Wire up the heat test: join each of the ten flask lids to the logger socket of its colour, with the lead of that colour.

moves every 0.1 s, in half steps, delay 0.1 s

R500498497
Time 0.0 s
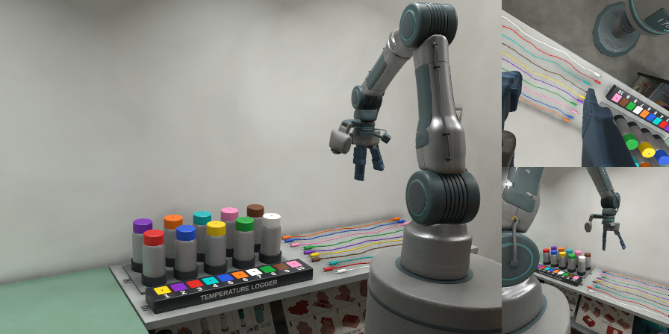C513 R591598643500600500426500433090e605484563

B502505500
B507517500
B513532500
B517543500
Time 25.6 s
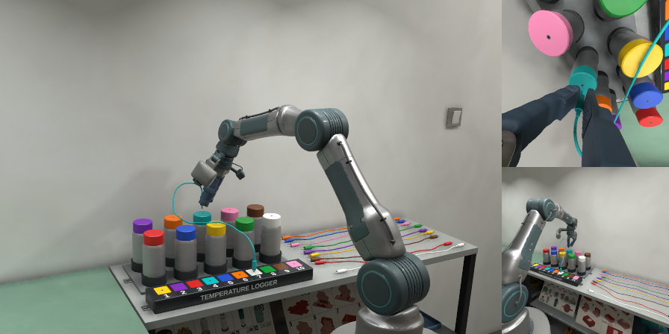C513 R466624649464593509472498404011e547548569

R501512499
R501508499
R501508499
R501510499
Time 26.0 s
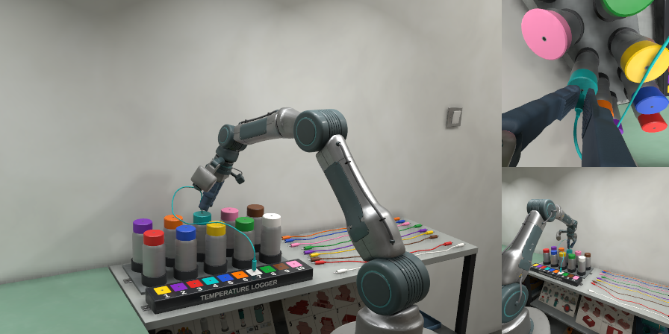C513 R466628649464593509472498404011e547549570

R501514499
R500510500499502501500
hold
R501504499500500500500
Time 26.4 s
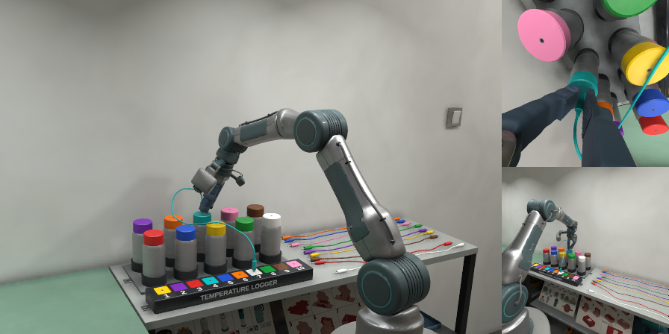C513 R466630649463593509472498404011e547549570

hold
R501502499500500497500
R504502498498500490500
R508502497495500482500
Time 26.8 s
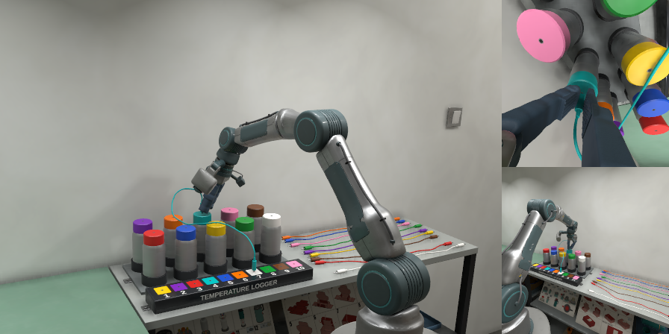C513 R466630649463593509472498404011e547549570

R508506497493500478500
R508512497492500476500
R507518498495500482500
R504524498
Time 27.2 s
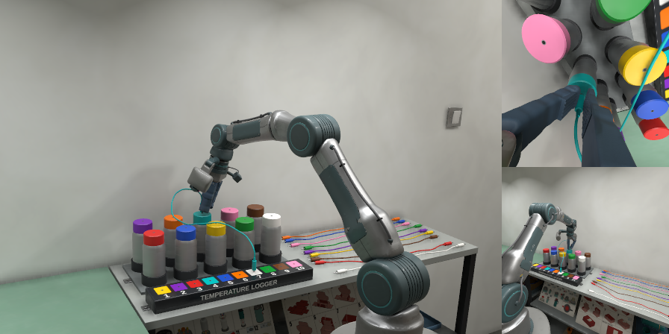C513 R467630649476597505472498404011e542553573

R504528498
R504532498497500497500
R504532498
hold
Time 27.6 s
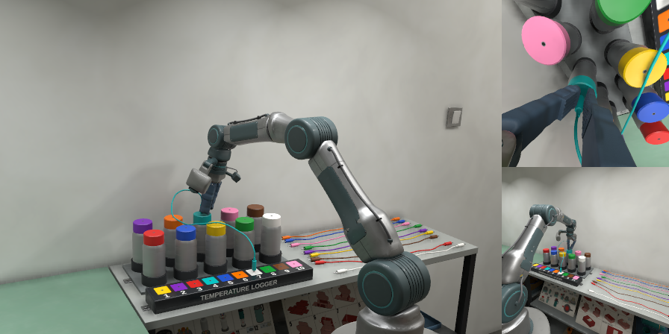C513 R467631649478597505472499404011e541555573

hold
R504514498
R503504497
R501498499
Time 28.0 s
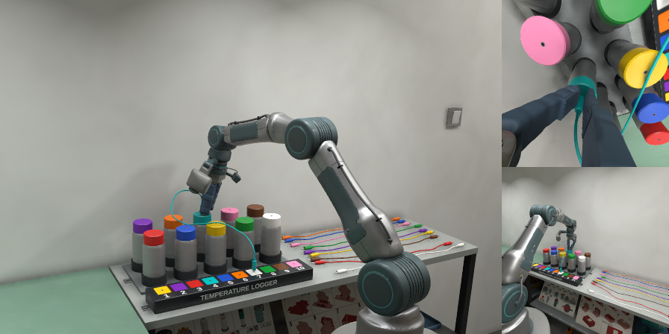C513 R467631649478597505472498404010e541555573

R501494499
hold
hold
R501494499500500500511
hold
